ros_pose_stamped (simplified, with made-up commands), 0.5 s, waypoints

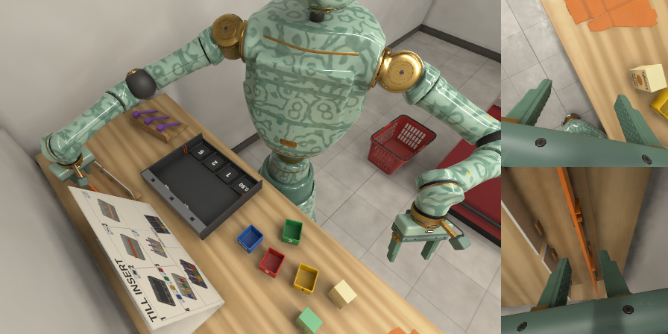R 489 -612 100, -12 -33 -94, 95 -31 -1, 36. L 433 388 175, 31 13 -94, 41 -91 1, 80. Base. Camera 812 89 857, -58 -20 -79, -34 94 2
right_pose: {position: {x: 0.4891, y: -0.6124, z: 0.1004}, orientation: {x: 0.795, y: 0.580, z: -0.146, w: 0.100}}
right_gripper: {position: 0.0357}
left_pose: {position: {x: 0.4327, y: 0.3881, z: 0.1752}, orientation: {x: -0.963, y: -0.207, z: -0.170, w: 0.032}}
left_gripper: {position: 0.0800}
base: {forward: 0.0000, left: 0.0000, turn_left: 0.000}

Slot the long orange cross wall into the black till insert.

right_pose: {position: {x: 0.4813, y: -0.6281, z: 0.0440}, orientation: {x: 0.795, y: 0.581, z: -0.146, w: 0.100}}
left_pose: {position: {x: 0.4330, y: 0.3880, z: 0.1750}, orientation: {x: -0.963, y: -0.207, z: -0.170, w: 0.032}}
base: {forward: 0.0001, left: 0.0001, turn_left: 0.000}
